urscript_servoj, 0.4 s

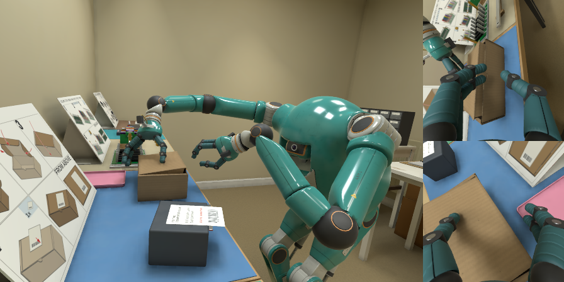R joints 114 57 -79 66 -58 54 -117, 705 -83 92, 25 62 -75, 83 -54 -16, 115, tips 0 -69 144, 12 62 147, -12 62 147. L joints 71 37 -33 128 -143 71 -127, 516 -51 100, 56 -67 -48, -61 7 -79, 24, tips 0 21 146, 12 -20 147, -12 -21 147. Torso joints 352. Base. Camera 775 679 325, -37 -91 -20, -93 36 7
servoj([1.9946, 0.9871, -1.3771, 1.1590, -1.0074, 0.9417, -2.0450]) # right
rq_move(23) # right
set_thumb([0.000, -0.069, 0.144]) # right
set_index([0.012, 0.062, 0.147]) # right
set_middle([-0.012, 0.062, 0.147]) # right
servoj([1.2424, 0.6447, -0.5740, 2.2351, -2.4906, 1.2475, -2.2173]) # left
rq_move(206) # left
set_thumb([0.000, 0.021, 0.146]) # left
set_index([0.012, -0.020, 0.147]) # left
set_middle([-0.012, -0.021, 0.147]) # left
set_torso([0.352])
set_base([0.000, 0.000, 0.0000])

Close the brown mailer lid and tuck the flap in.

servoj([1.9779, 0.9786, -1.3514, 1.1847, -1.0548, 0.9348, -2.2715]) # right
rq_move(35) # right
set_thumb([0.000, -0.064, 0.146]) # right
set_index([0.012, 0.059, 0.146]) # right
set_middle([-0.012, 0.059, 0.146]) # right
servoj([1.1282, 0.8727, -0.4127, 2.3598, -2.3602, 1.2688, -2.2717]) # left
set_middle([-0.012, -0.020, 0.147]) # left
set_base([0.000, 0.000, 0.0001])
